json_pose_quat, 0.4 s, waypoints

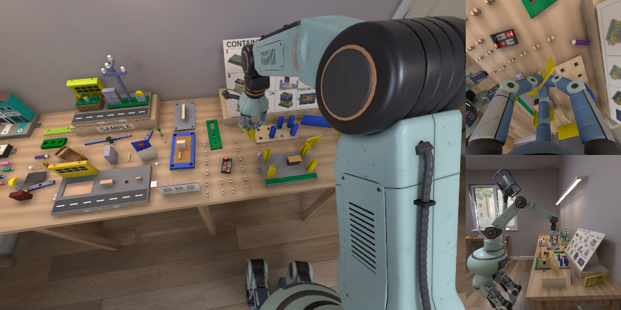R 514 173 907, 0 1 -100, 69 -72 -1, 1, tips 0 -10 147, 7 5 146, -6 5 146. Base. Camera 45 213 1448, 54 2 -84, 4 -100 0
{"arm": {"position": [0.514, 0.173, 0.907], "rotation": [0.006, -0.929, -0.371, -0.002], "gripper": 0.001, "thumb": [0.000, -0.010, 0.147], "index": [0.007, 0.005, 0.146], "middle": [-0.006, 0.005, 0.146]}, "base": [0.000, 0.000, 0.000]}

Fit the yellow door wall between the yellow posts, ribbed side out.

{"arm": {"position": [0.436, 0.105, 0.930], "rotation": [0.026, -0.988, -0.151, -0.007], "gripper": 0.000, "thumb": [0.000, 0.001, 0.142], "index": [0.000, -0.002, 0.140], "middle": [0.001, -0.005, 0.140]}}
